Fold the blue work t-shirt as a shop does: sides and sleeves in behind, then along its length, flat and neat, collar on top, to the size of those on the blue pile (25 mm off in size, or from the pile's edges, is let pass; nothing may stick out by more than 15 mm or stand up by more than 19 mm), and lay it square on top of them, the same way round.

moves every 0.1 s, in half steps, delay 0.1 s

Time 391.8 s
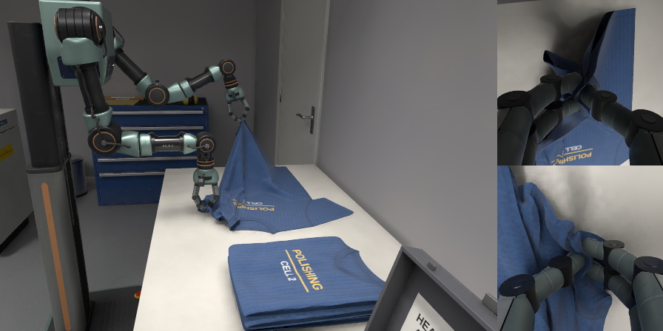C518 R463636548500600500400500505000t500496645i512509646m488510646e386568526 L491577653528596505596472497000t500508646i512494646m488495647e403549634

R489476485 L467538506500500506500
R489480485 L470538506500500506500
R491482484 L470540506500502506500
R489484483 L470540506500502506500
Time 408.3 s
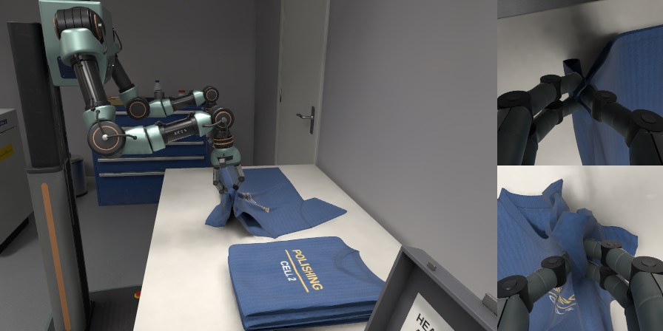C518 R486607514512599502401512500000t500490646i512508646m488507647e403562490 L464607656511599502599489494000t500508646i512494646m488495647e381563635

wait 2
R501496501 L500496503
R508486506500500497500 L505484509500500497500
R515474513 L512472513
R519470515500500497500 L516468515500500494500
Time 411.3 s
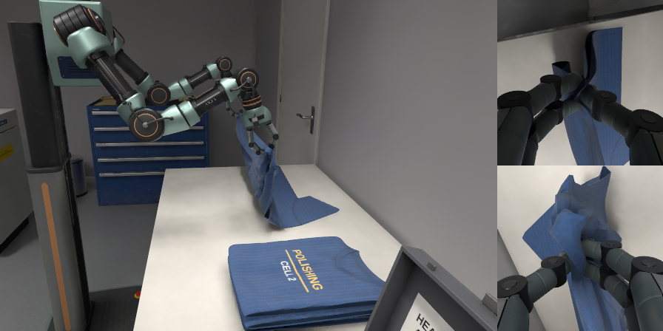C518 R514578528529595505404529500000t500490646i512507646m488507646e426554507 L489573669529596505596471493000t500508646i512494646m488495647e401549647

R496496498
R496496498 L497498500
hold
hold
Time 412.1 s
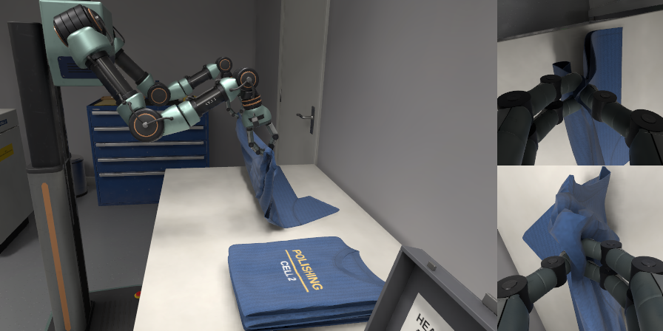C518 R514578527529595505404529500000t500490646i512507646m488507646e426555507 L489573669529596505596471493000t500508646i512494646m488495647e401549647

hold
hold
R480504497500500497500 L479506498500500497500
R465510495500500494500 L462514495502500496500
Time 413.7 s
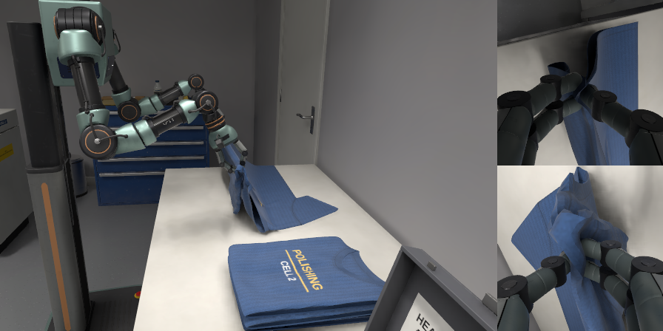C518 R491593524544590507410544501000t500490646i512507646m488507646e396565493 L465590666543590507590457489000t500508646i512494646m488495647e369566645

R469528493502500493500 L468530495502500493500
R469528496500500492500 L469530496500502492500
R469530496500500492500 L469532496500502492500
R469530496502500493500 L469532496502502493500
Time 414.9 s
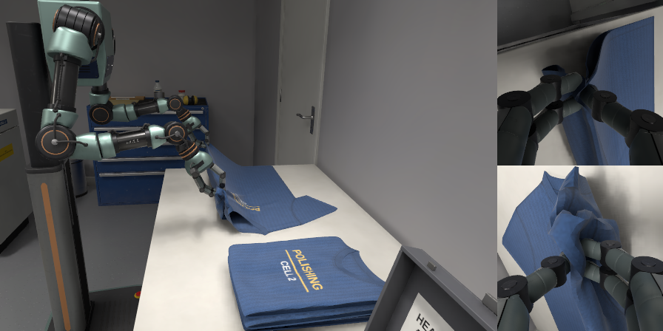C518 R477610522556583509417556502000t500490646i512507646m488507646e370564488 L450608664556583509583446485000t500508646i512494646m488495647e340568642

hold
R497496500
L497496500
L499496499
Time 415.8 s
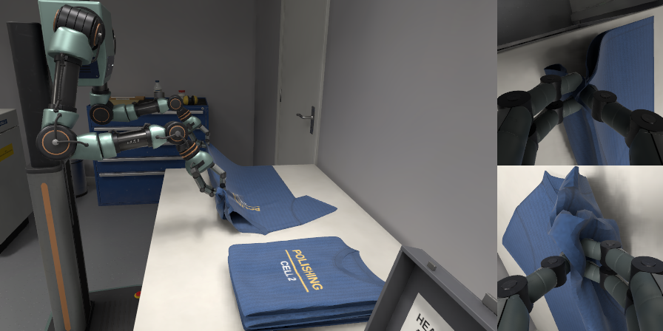C518 R477610522556583509417556502000t500490646i512507646m488507646e370564488 L450608664556583509583446485000t500508646i512494646m488495647e340568642

hold
hold
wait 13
R483512497500500494500 L483512497500500497500
R469524496500500492500 L468524495502502493500
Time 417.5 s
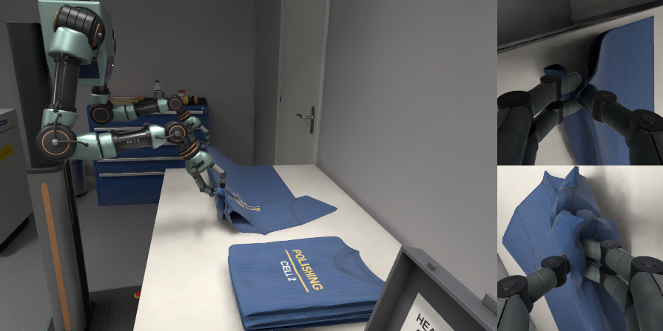C518 R477610522556582509417556502000t500490646i512507646m488507646e370564488 L450608664556582509583446485000t500508646i512494646m488495647e340568642

R462528495500500492500 L461528496502502490500
R462526495500500492500 L461528496502500490500
R465526495500500492500 L463530496502500493500
R468526495500500492500 L468528495502502493500
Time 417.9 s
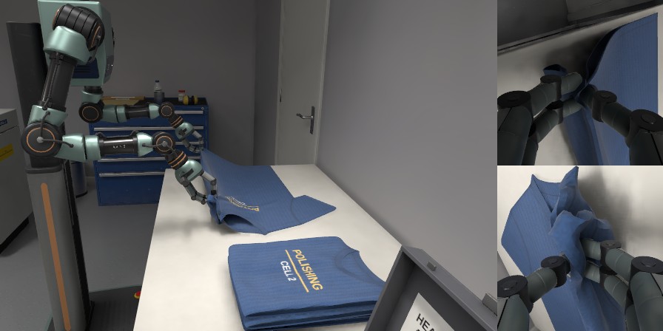C518 R468618520562578509421562502000t500490646i512507646m488507646e358562488 L441616662561579510579441484000t500508646i512494646m488495647e328566641

R470526495502498493500 L468528495503502492500
R470524495502498493500 L469526496503502492500
R468522495500500492500 L469524496502502493500
R469522496500500492500 L468524495502500493500
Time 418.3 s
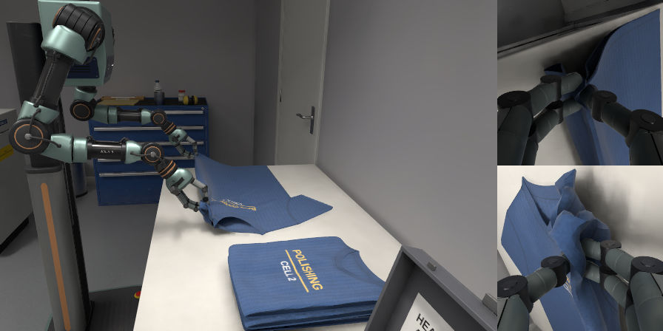C518 R463623519565575510424565502000t500490646i512507646m488507646e353560488 L436621661565575510575437481000t500508646i512494646m488495647e322564640

R472520496500500492500 L469524496503500492500
R473520495502500493500 L472522496502502493500
R473520495502500493500 L472522496502502493500
R475518496502500493500 L472522496502500493500
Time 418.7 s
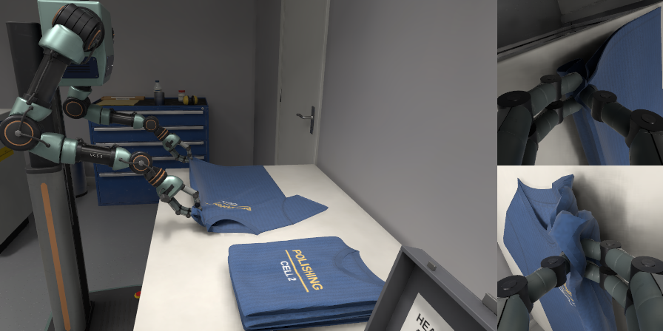C518 R457627519569571511428570502000t500489646i512507646m488507646e347557489 L429626661569571510572433480000t500508646i512494646m488495647e315561638

R475518496500500494500 L475520496502500493500m500521488
R476518495499500493500 L475520496502500493500
R476516495500498492500 L476520498503500494500
R479516498 L477516496503502494500
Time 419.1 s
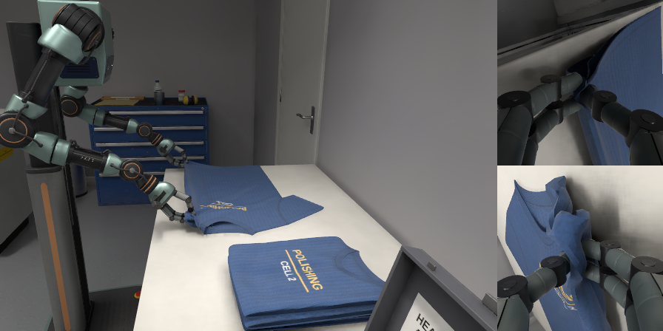C518 R451632518574567511433574502000t500489646i512507646m488507646e341555490 L423632660573567512568430479000t500508646i512494646m488495646e310559637

R487510498500500497500 L486508497
hold
hold
hold
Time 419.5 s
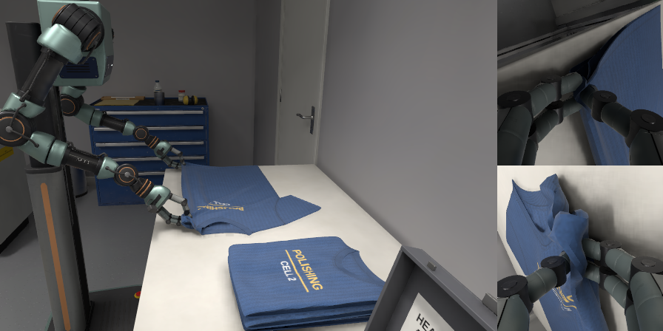C518 R449633518574566512434575502000t500489646i512507646m488507646e340555491 L421633659574566511567429478000t500508646i512494646m488495646e309558636

L500500500
hold
R501498499
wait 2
R500500500
hold
Ri500480490m500480489 Lt500472483i500521489
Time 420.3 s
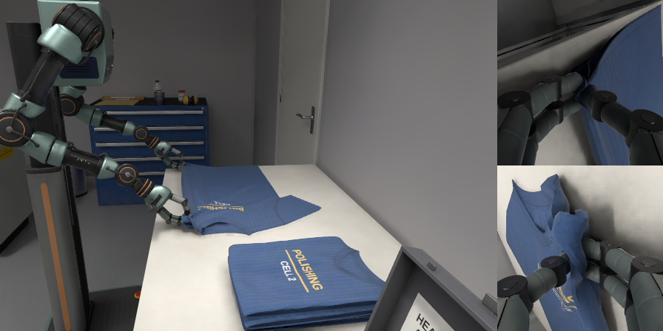C518 R450633517574566511433575502000t500489646i512507646m488506646e341555491 L421633659574566511567429478000t500508646i512494646m488495646e309558636

R500498500t500519489i500489494m500489494 Lt500483489i500511493m500511493
R500496500t500498497i500507500m500507499 L500496500t500504498i500493499m500492499
Rt500483499i500520501m500520501 Lt500519500i500480500m500479500
R499496499t500480500i500522501m500522501 L499496501t500522501i500478501m500477501
R499496499t500482501i500517501m500518501 L497496500t500519501m500482501
R499496499t500493500i500507500m500507500 L499496499t500507500i500493500m500492500
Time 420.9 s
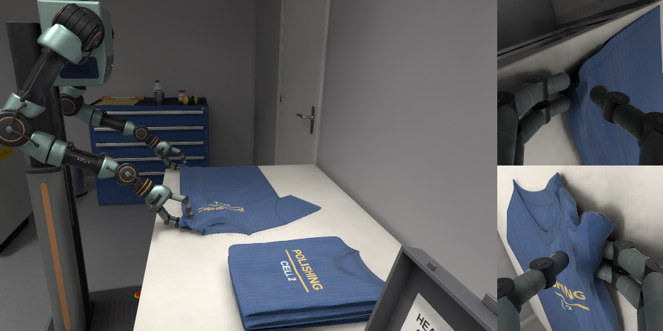C518 R450633517574566511433575502027t500477645i512522646m488522646e340554491 L421632659574566511567429478026t500522645i512479646m488479646e309558637

R497496500t500499500 L499496499m500498500
Rm500499500
R500496500 L497496500
R497496500 L497496500
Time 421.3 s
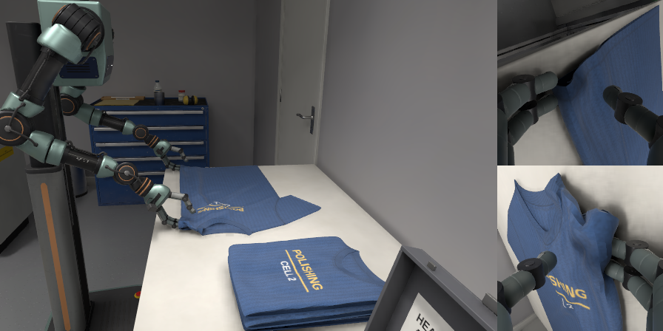C518 R449632517574566511433575502041t500470645i512528646m488529646e340554490 L421632659574566511567429478041t500530645i512472646m488472647e308558637

R490496498 L492498500
R480498497500500503500 L487498498500500503500
R469498496 L480496497501502504500
R459498494500500503500 L473498495
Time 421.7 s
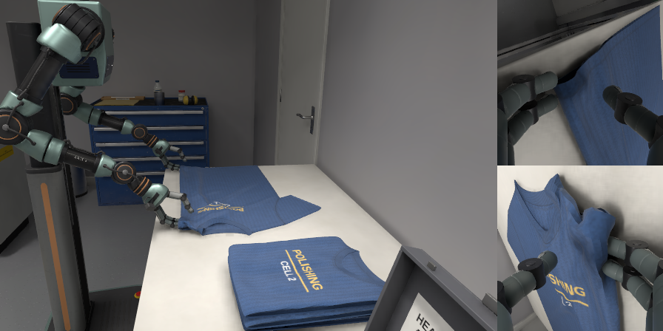C518 R447632517574567511433574502041t500470645i512528646m488528646e338553490 L419631659574567511567430478040t500530645i512472646m488472647e307557637

R456498494500500503500 L469498496500500503500
R458496493500500503500 L472498496501500504500
R466496493498500504500 L479496498501502504500
R476496495500500506500 L487494498501502504500
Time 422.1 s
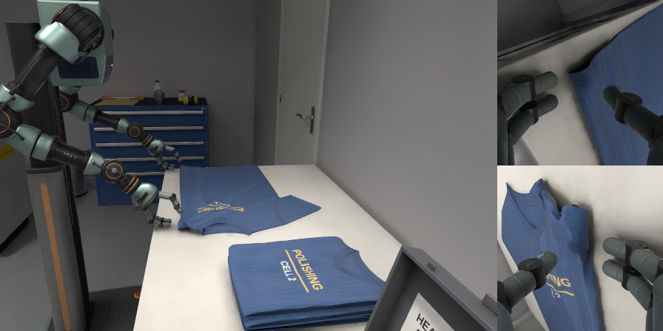C518 R438631516572568511431573502041t500470645i512528646m488528646e332548489 L413631658572569511569432476040t500530645i512472646m488472647e303554637

R492488497498500510500 L496488498503504509500
R500478497497500514500 L501476499504506516500
R504464496498500516500 L506464500504508519500
R503456494498500518500 L507456502504508519500
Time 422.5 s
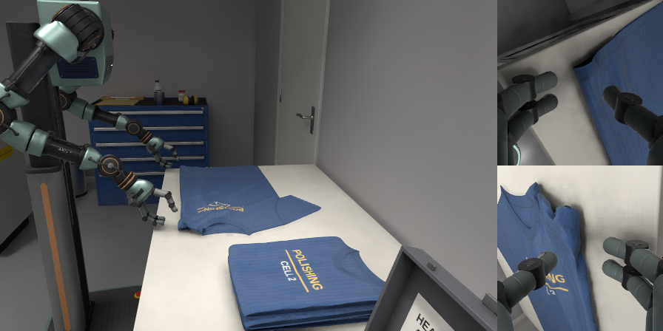C518 R435629515567573510426568501041t500471645i512528646m488528646e331546486 L411628658567573510573437473040t500530645i512472646m488472647e301553639

R502454493498500518500 L507454502504508519500
R504456493498500518500 L508456500504508519500
R510464493497500517500 L513462502499502517500
R517468495497502517500 L520466503497498517500
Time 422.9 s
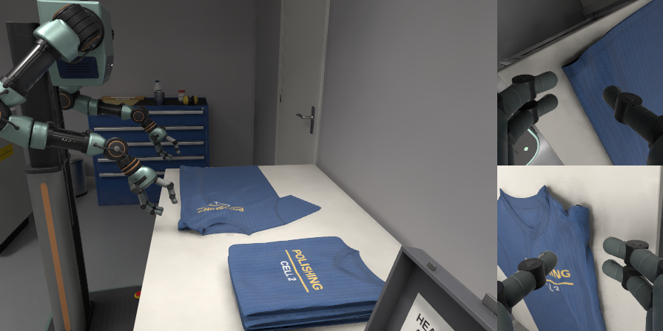C518 R435619513557582509418557500041t500471645i512528646m488528646e335543477 L412619658557582509579448467040t500530645i512472646m488472647e303553644

R527472497499502517500 L530472505495494515500
R540474498499502517500 L538476505495494515500
R550474497498502516500 L547476506494494517500
R557476499498502516500 L554476507494494517500
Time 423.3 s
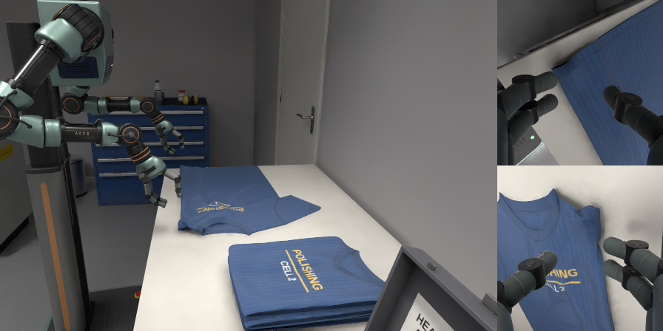C518 R442612512545589507411545500041t500471645i512528646m488528646e351547468 L419612659545589508587459472040t500530645i512472646m488472647e317561646

R561480501498502516500 L558480509494494517500
R561482501498502516500 L558482509495494515500
R537488501498500510500 L535488505
L510494502500500503500
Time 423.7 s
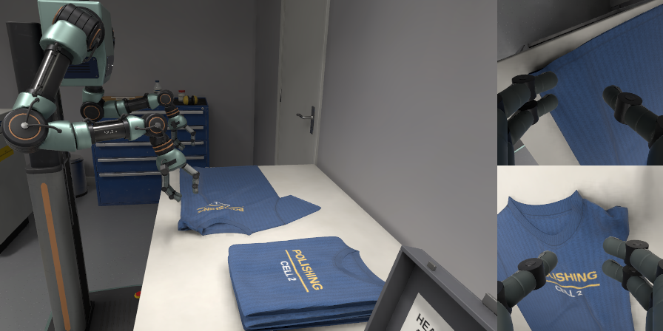C518 R453609512535593506406535501041t500471645i512528646m488528646e364552468 L430608661535594506592467477040t500530645i512472646m488472647e332566645

R494498500500500500500
hold
hold
hold
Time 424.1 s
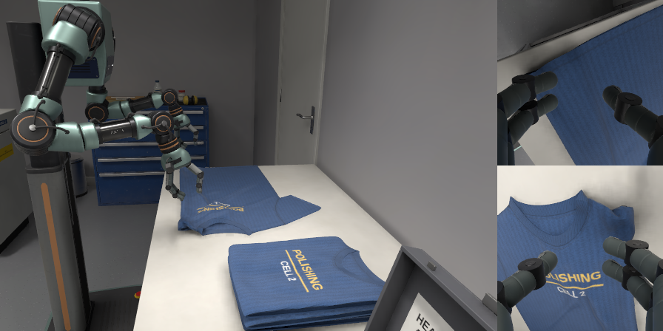C518 R454608512534594505406534500041t500471645i512528646m488528646e366553469 L431608661534594506592468477040t500530645i512472646m488472647e335567644

L503502500
R500500500 L503502500
R499500501
hold
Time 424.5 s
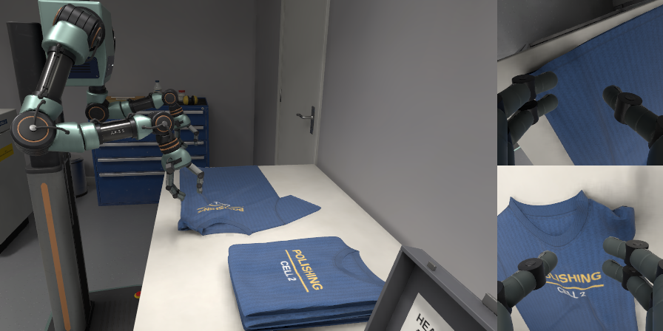C518 R455609512534594505406534500041t500471645i512528646m488528646e366553469 L432608661534594506592468477040t500530645i512472646m488472647e335567644

hold
hold
L489500527496502504500
L480504555493506510500
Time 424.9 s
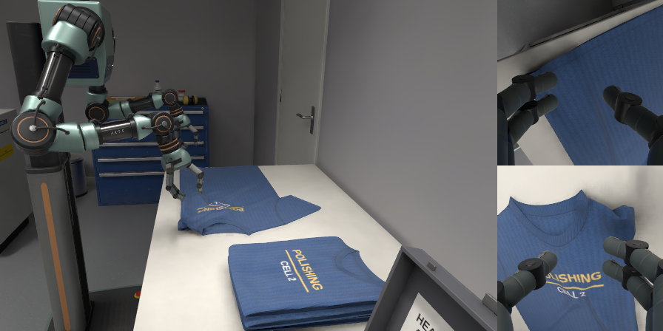C518 R455609512534594505406534500041t500471645i512528646m488528646e366554470 L432608661533594505592468477040t500530645i512472646m488472647e335566648

R499498501 L478506567493508512500
L478508564493506512500
L480510557494506511500
L481510550494508511500
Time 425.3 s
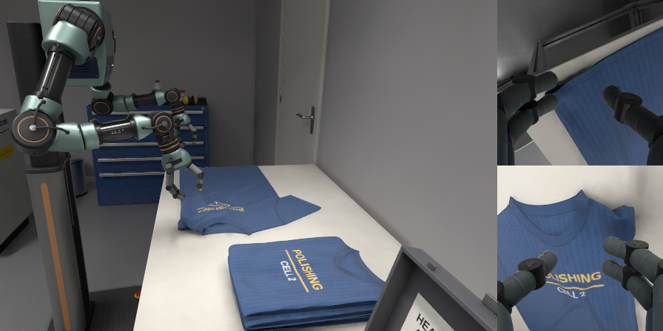C518 R455609513534594505406534500041t500471645i512528646m488528646e366554469 L428610674526597499593475474040t500530645i512472646m488472647e334560664

L481512548494508511500
L482512545494506511500
L483514543493508510500
L483518540490508507500
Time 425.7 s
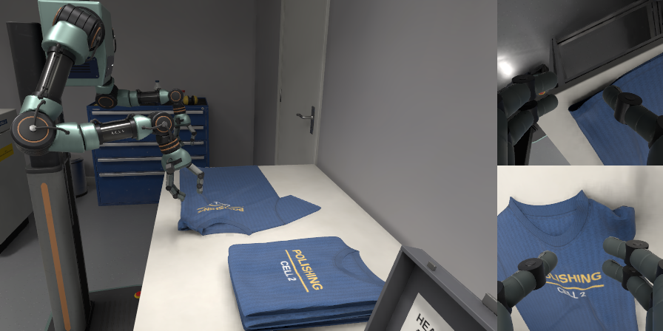C518 R455609512534594505406534500041t500471645i512528646m488528646e366554469 L424613684517598493594482470040t500530645i512472646m488472647e335554675

L485520539490508507500
L485524536490508507500
L485526533490508507500
L488528531490508507500
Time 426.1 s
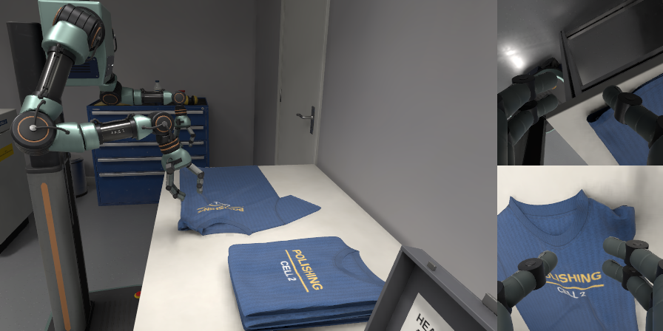C518 R455609513534594505406534500041t500471645i512528646m488528646e366554469 L420619694510598483592484465040t500530645i512472646m488472647e339551680

L488532528491508508500
L488532522491508508500
L493518512
hold
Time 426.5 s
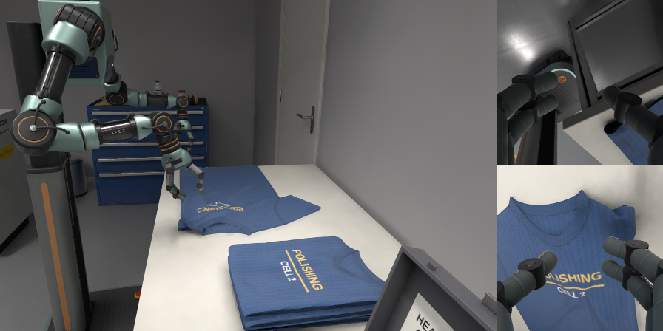C518 R455609513534594505406534500041t500471645i512528646m488528646e366554469 L418626699504597476591487461040t500530645i512472646m488472647e345552680

hold
hold
hold
hold
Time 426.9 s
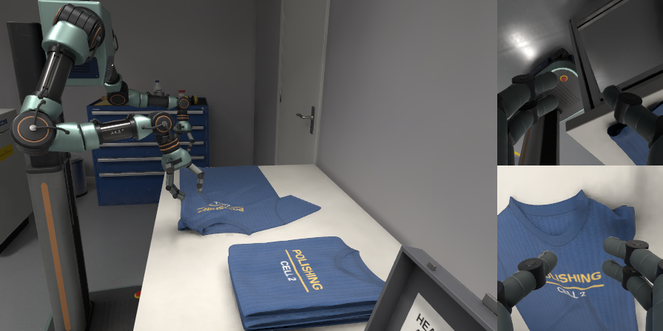C518 R455609513534594505406534500041t500471645i512528646m488528646e366554469 L417626699504597476591487461040t500530645i512472646m488472647e345552680

L499498499
hold
L496496498
hold
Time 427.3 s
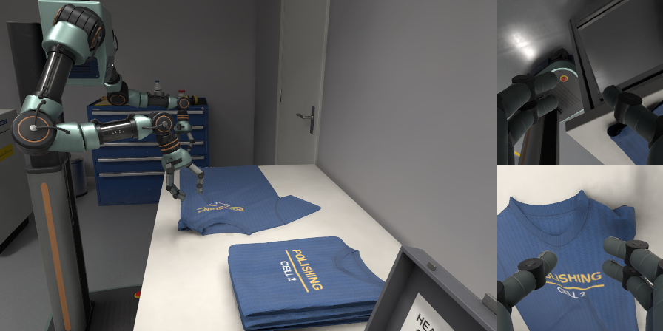C518 R455609513534594505406534500041t500471645i512528646m488528646e366554469 L417626699504597476591487461040t500530645i512472646m488472647e345552680

hold
hold
B504500500
B516499500
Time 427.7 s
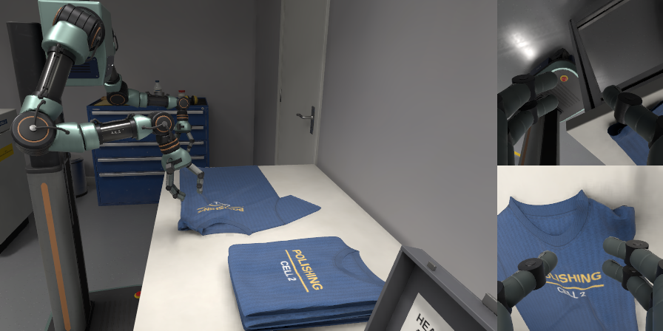C518 R455609513534594505406534500041t500471645i512528646m488528646e366554469 L417626699504597476591487461040t500530645i512472646m488472647e345552680

B531497500
B545495500
B551494500
B553494500
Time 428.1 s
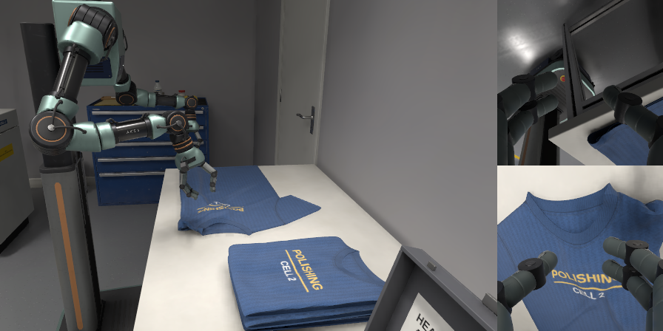C518 R468608515534594505406535500041t500471645i512528646m488528646e378554471 L431625702504597476591487461040t500530645i512472646m488472647e357552682

B545495500
B532496500
B515498500
hold
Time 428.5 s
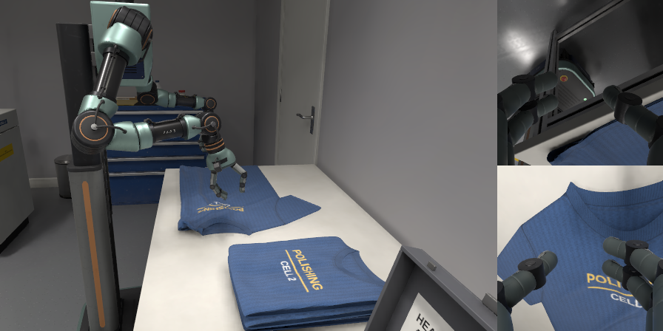C518 R489609518533594505406533500041t500471645i512528646m488528646e397553474 L451626704503597476591488461040t500530645i512472646m488472647e376552685

hold
hold
hold
hold
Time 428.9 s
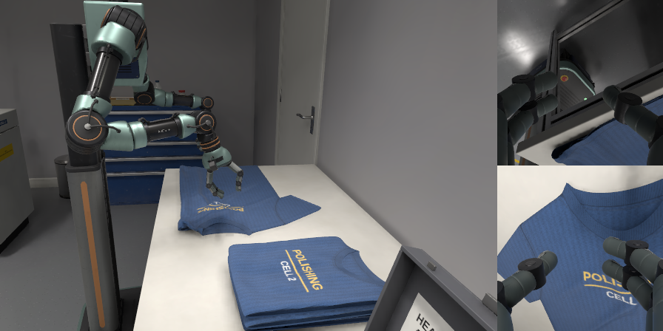C518 R485608517534594505406534500041t500471645i512528646m488528646e398553474 L448625704504597476591487461040t500530645i512472646m488472647e376552685

hold
hold
hold
hold
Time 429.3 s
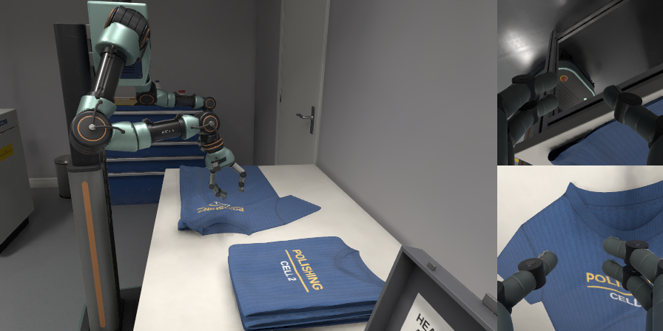C518 R487609517534594505406534500041t500471645i512528646m488528646e398554474 L450626704503597476591487461040t500530645i512472646m488472647e377552685

R520506503500502506500t500498500i500502500m500502500 L528488480504494502500t500502500i500498500m500498500
R545514510498502513500t500492500i500508500m500508500 L558482459508490503500t500506500i500494500m500494500
R553518510498502516500i500507500 L570480451511488503500
R551520510498504516500 L567484451513486505500
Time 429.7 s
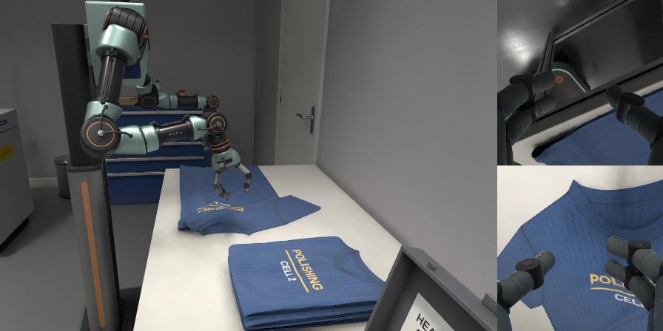C518 R494611519527596504404527501052t500465645i512534646m488533646e406560483 L459623698503598481594490466049t500534645i512468646m488468647e384556679

R542518510498504516500 L557486455511486503500
R535516508498502516500 L550488456511488503500
R531518507498502513500 L545492458511488503500
R531520507498504513500 L544496459511488503500
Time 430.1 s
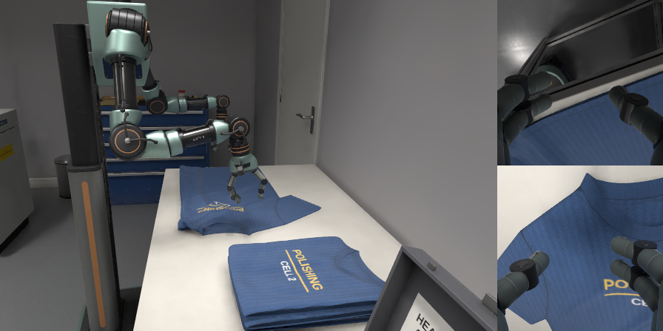C518 R502615521517599503401517503055t500463645i512535646m488536646e416564492 L470621690502599489596495474052t500535645i512466646m488466646e392560671

R531520507498502513500 L540500460508488503500
R528520507498500510500 L535502464506488503500
R524522505498502507500 L534506466506486500500
R521522505500502506500 L531510466506486500500
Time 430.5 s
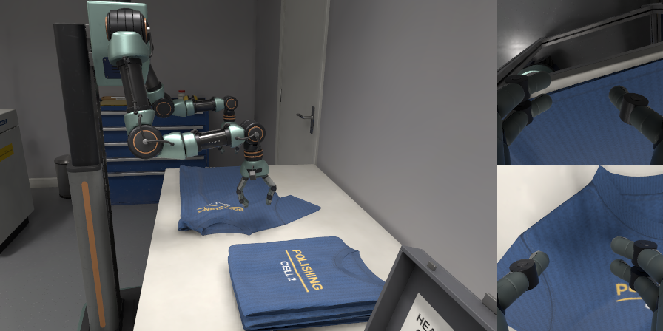C518 R508620523508600501400508504056t500463645i512535646m488536646e426566500 L479621681500600495599499483052t500535645i512466646m488466646e402562661

R520522503500502506500 L527516467506488500500
R520522503498502507500 L525518468506488500500
R517524503498502507500 L524522470506488500500
R514524503498500507500 L519524474504488502500
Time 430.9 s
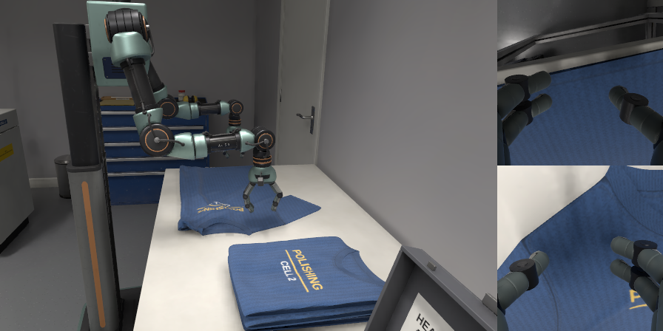C518 R513626524502600501400502506056t500463645i512535646m488536646e433565505 L485625675500600499600500493052t500535645i512466646m488466646e408563652

R507514502 L509514483503492500500
L500502494
hold
hold
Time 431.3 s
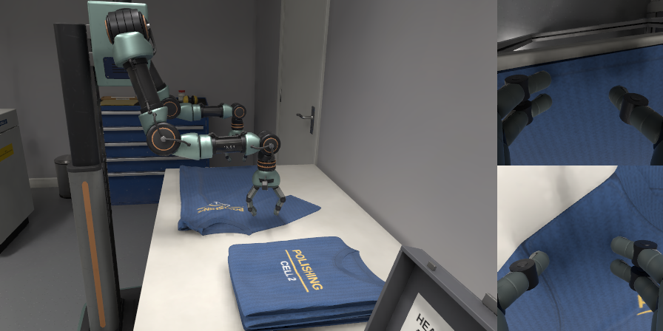C518 R515629524500600500400500505056t500463645i512535646m488536646e437565507 L487628672500600501600500497052t500535645i512466646m488466646e411562649

hold
R499500499
hold
R497498497
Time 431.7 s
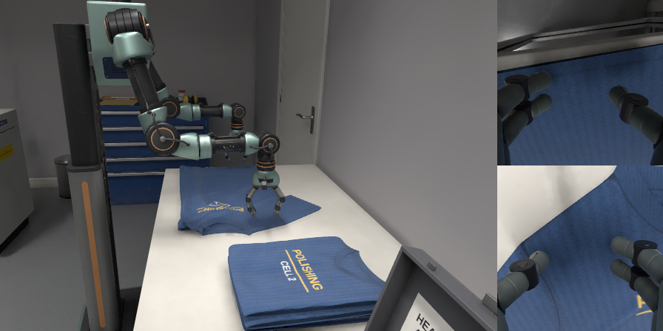C518 R515629524500600500400500505056t500463645i512535646m488536646e436565507 L487628672500600501600500497052t500535645i512466646m488466646e411563649

hold
hold
hold
hold
R497512500 L500514497
